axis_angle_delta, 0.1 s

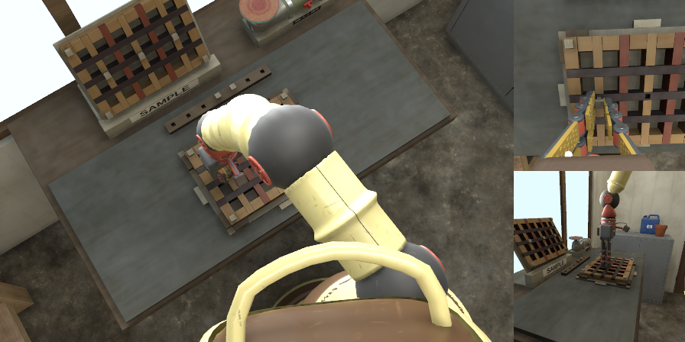R 482 263 91, -1 0 -100, 41 -91 0, 13. Camera 73 235 1479, 28 -3 -96, -15 -99 -1

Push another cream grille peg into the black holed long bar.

position: 0.0 0.0 -0.7; rotation: 0.51 -0.86 -0.01 0.2; gripper: 0.0
